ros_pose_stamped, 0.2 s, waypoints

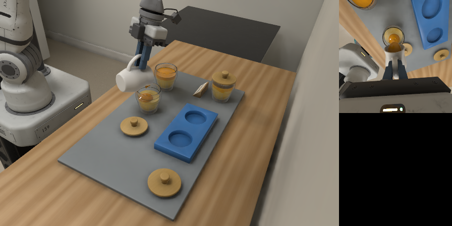R 440 142 999, -9 -26 -96, 94 -34 0, 12. Camera 856 -452 1394, -36 69 -62, 86 50 6
pose: {position: {x: 0.4403, y: 0.1415, z: 0.9993}, orientation: {x: 0.811, y: 0.569, z: -0.111, w: 0.081}}
gripper: {position: 0.0125}

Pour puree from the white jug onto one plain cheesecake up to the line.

pose: {position: {x: 0.4399, y: 0.1419, z: 1.0005}, orientation: {x: 0.811, y: 0.569, z: -0.112, w: 0.082}}
gripper: {position: 0.0000}
